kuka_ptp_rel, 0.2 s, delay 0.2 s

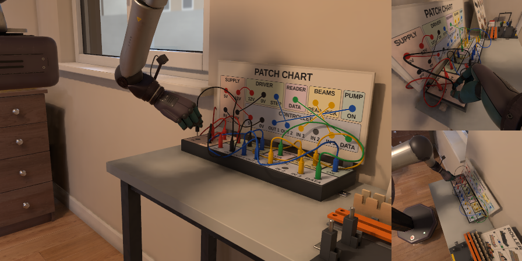R joints 3 78 37 96 58 -79 26, 602 88 84, 68 6 -73, 9 -100 1, 1, tips 14 35 125, 16 58 126, 7 44 67, -10 42 59, -21 40 54. Torso joints 778. Base. Camera -98 -701 332, 64 73 -25, 75 -66 1

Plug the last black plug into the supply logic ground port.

PTP_REL {A1 0.06, A2 -0.02, A3 -0.04, A4 -0.14, A5 -0.01, A6 0.15, A7 -0.15}
GRIP(0.0)
